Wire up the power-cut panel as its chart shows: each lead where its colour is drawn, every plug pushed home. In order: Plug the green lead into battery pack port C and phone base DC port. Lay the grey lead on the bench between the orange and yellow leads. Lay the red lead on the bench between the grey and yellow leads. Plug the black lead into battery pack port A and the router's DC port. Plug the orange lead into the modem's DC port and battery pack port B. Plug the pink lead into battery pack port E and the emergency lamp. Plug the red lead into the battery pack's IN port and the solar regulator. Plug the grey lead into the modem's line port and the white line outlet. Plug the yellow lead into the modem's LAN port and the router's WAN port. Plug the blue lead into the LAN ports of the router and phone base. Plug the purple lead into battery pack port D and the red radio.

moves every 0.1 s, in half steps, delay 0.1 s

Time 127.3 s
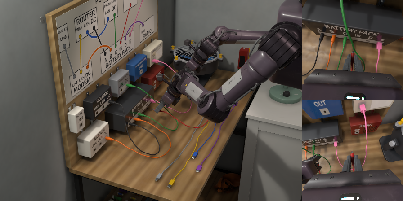C530 R533730698450582527547500588010e646682697 L502754663447582521537500593010e553690564

R489494491500492500500 L479514519502508499500
R496496493500496500500 L492506506
L499500498
hold
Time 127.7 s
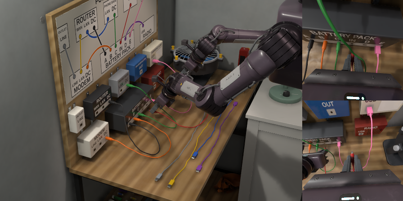C530 R530729697448582524542500591010e643681697 L498758667449582524542499591010e551687570

hold
R502498499 L499498498
L494498499
L493496500
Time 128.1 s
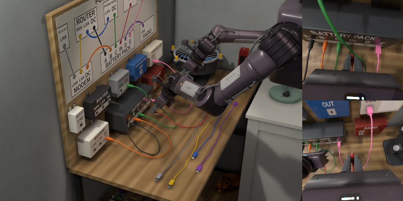C530 R530729697448582524542500591010e643681697 L498758667448582524542499591010e551687570

L492496498
L492496498499500503500
L489496498
L490496499
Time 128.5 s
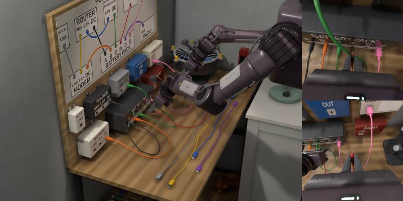C530 R530729697448582524542500591010e643681697 L496757668448582524542500591010e551686571

L492496498
L492496498
L491496501
L492498503
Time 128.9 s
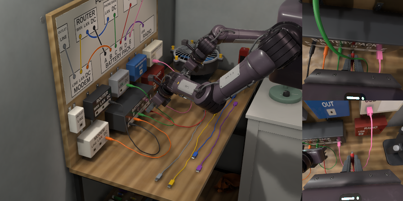C530 R530729697448582524542500591010e643681697 L493757668448582524542500591010e551686572

L492498503
L491498501
L491496501
L488496503501500502500
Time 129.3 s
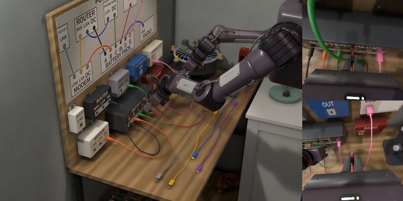C530 R530729697448582524542500591010e643681697 L492757669448582524542500591010e551685574

L486496504502500503500
L483496504503500505500
L482494505
L478494507
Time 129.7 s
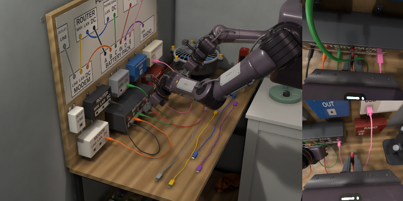C530 R531729697448582524542500591010e643681697 L491757669447582524542501591010e551684576

hold
hold
hold
hold
L493494500
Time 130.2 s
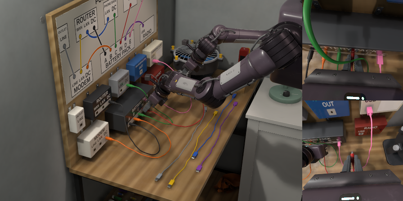C530 R531729697448582524542500591010e643681696 L490757670447582524542501591010e551683577

L501494497502500503511
L502494496
hold
hold
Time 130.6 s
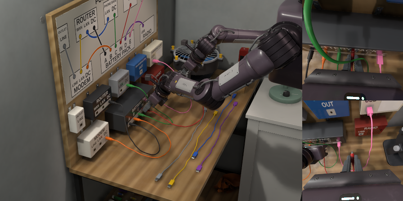C530 R530729697448582524542500591010e643681697 L490757670447581524542501591010e550684575

hold
hold
hold
L508494494
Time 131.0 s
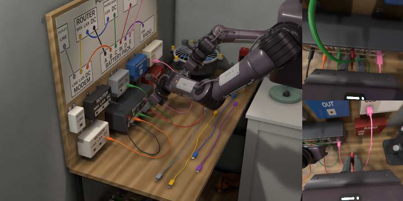C530 R530729697448582524542500591010e643681697 L490757670446581524542501591021e550684575

L515484490
L529470483
L543460479
L556454473
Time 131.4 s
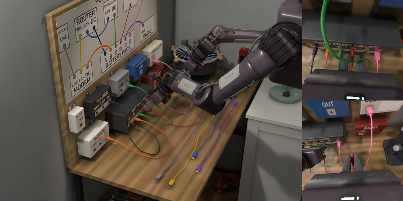C530 R530729697448582524542500591010e643681697 L494753668446581524542501591021e550686571

L566450466e502516448
R499496496 L568452455e503514443
R496494493 L562456445
R491488487 L538466427
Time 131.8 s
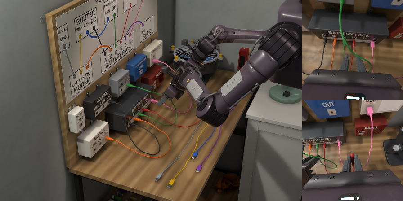C530 R530729697448582524542500591010e643681696 L507743661446581525542501591021e551690558

R485482481 L514478412499498498500
R478480478 L497486404
R470480479e461494492 L489490407499496498500
R455484486 L490494427499490498500
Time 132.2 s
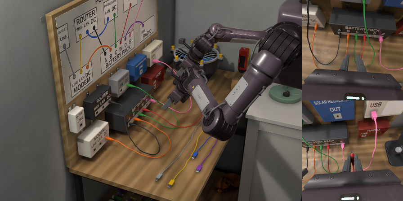C530 R526726693448582524542500591010e639682695 L512737640447581524542500591021e554692540

R442488495 L494496454499484498500
R428494504 L496498476500478500500
R418496511 L499498491500476500500
R418498511 L499498496500476500500
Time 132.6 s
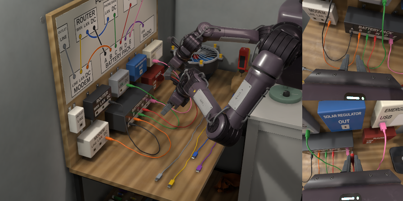C530 R512724692449582524542500591010e627679692 L510737631445582517529500596021e557692533

R425496509 L502500496500476500500
R447496506 L502498496500482500500
R469496504 L503498498500490500500
R487496502 L503498498498494501500
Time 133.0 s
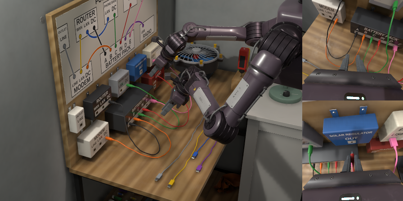C530 R497724694449582524542500591010e613672686 L510737631443582509515500599021e555692537

hold
hold
hold
hold
hold
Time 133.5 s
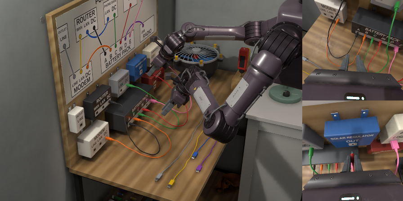C530 R495724694448582524542500591010e611671685 L510737631443582507513501599021e555692537

hold
R506500501
hold
hold
hold
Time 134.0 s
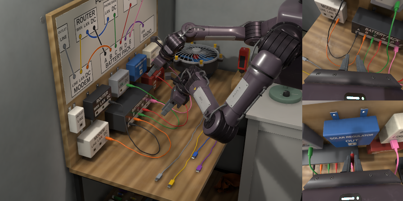C530 R496724695448582524542500591010e611671685 L510737631443582507513501599021e555692537

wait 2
R502496499
R498496501
R496496505499500498500
R496496505
R495494503499500498500
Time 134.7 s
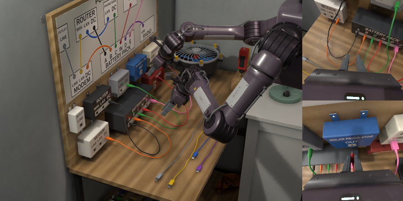C530 R495724696449583524542500591010e610670685 L510737631443582507513501599021e555692537

R495494503498500497500
R495496503
R495496503499502498500
R493496504499502498500
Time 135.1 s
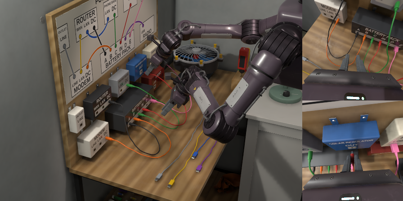C530 R493723696450584523542500591010e607668684 L510737631443582507513501599021e555692537

R494496506
R494498506
R493496504
R494498502
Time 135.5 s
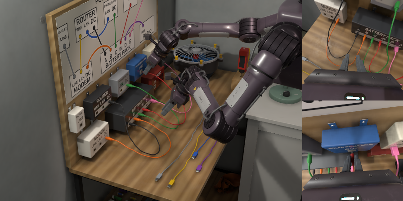C530 R491723698452584523543500590010e604666682 L510737631443582507513501599021e555692537

R492496503
R491496504501500504500
R487496506
R486494507502500506500
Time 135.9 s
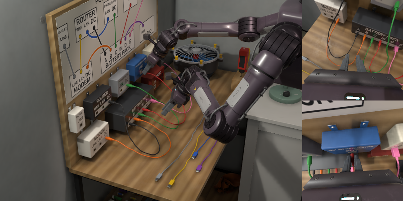C530 R490723698451584523543500590010e603664681 L510737631443582507513501599021e555692537

R482494509
R482496509502500503500
R502500499500500500500
R500498500501500504500
